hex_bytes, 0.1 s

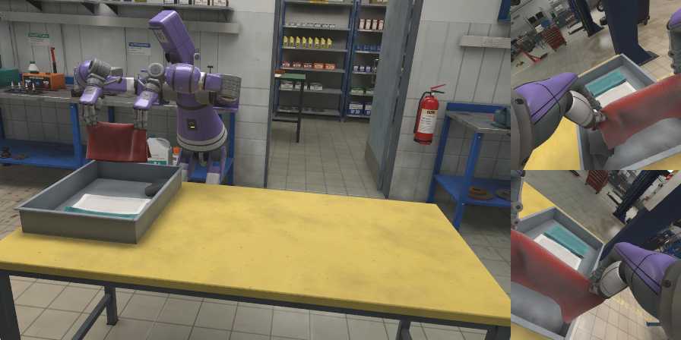R -620 374 1535, -2 100 0, -10 0 -99, 2, tips 13 34 125, 21 50 126, 5 51 126, -13 49 122. L -438 376 1515, -16 99 2, 10 0 100, 0, tips 19 -34 124, 21 -51 126, 3 -48 125, -13 -47 121. Base. Camera 1453, 2 33 94, 100 -5 0

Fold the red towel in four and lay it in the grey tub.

800800800800800800FFF800800800800800800800800800800800800800800800800800800FF0800800800800800800800800800800800800800800800
